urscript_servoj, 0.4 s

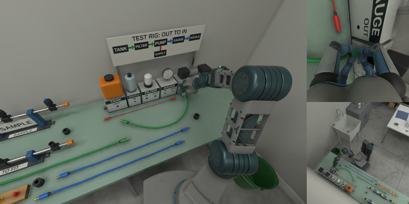R joints 50 -45 15 118 -15 8 30, 667 -92 58, 63 19 -75, 71 -52 47, 17, tips 0 -24 156, 12 0 152, 0 12 152, -22 0 156. Torso joints 502. Base. Head -4 47. Camera 19 158 634, 68 -5 -73, -7 -100 0
servoj([0.8775, -0.7792, 0.2554, 2.0530, -0.2579, 0.1446, 0.5240])
rq_move(229)
set_thumb([0.000, -0.024, 0.156])
set_index([0.012, 0.000, 0.152])
set_middle([0.000, 0.012, 0.152])
set_ring([-0.022, 0.000, 0.156])
set_torso([0.502])
set_base([0.000, 0.000, 0.0000])
set_head([-0.0664, 0.8217])

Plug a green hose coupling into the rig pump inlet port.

servoj([0.8974, -0.7887, 0.2042, 2.0881, -0.2638, 0.1639, 0.5216])
rq_move(226)
set_middle([0.000, 0.013, 0.152])
set_ring([-0.024, 0.000, 0.156])
set_base([0.000, 0.000, -0.0009])
set_head([-0.0675, 0.8209])
